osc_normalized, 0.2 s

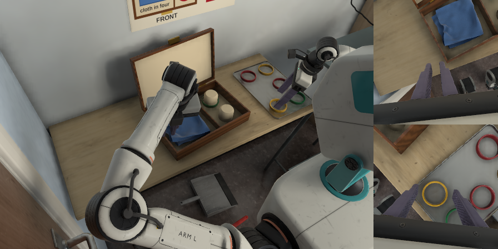R 482 -257 875, 23 21 -95, 66 -76 0, 82. L 453 240 993, 25 2 -97, -25 -97 -8, 19. Base. Camera -22 452 1652, 55 -32 -77, -48 -88 2

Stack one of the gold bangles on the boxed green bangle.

[-0.001, -0.004, -0.038, 0.000, 0.000, 0.000, -0.28, 0.000, 0.000, 0.000, 0.000, 0.000, 0.000, 0.71, 0.000, 0.000, 0.000]
